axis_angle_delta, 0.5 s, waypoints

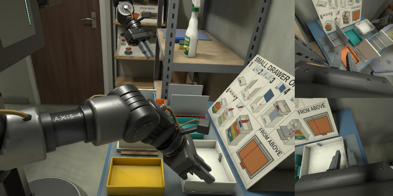R 702 -357 934, 71 -1 -70, -1 -100 0, 21. L 571 127 1083, 52 -51 -69, -70 -71 0, 16. Base. Camera 534 -731 1332, 3 89 -46, 100 -2 4

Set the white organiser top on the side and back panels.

right position: 1.8 0.0 -3.7; rotation: 0.66 0.63 -0.41 0.1
left position: 0.0 0.0 0.0
base: 0.0 0.0 0.0
